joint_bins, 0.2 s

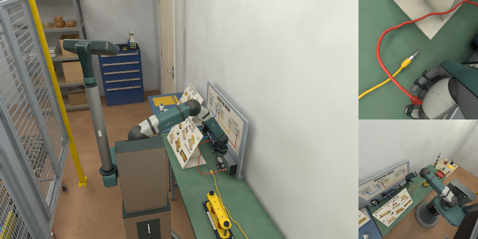R joints 81 64 83 28 -87, 112 -544 64, -59 -12 -80, 80 3 -60, 24, tips 16 27 124, 24 65 125, 3 66 125. Torso joints 800. Base. Camera -1068 7 1234, 84 -18 -52, -21 -98 0

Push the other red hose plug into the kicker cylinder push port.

128 128 129 127 128 56 128 129 129 128 128 128 129 125 129 128 128 128 128
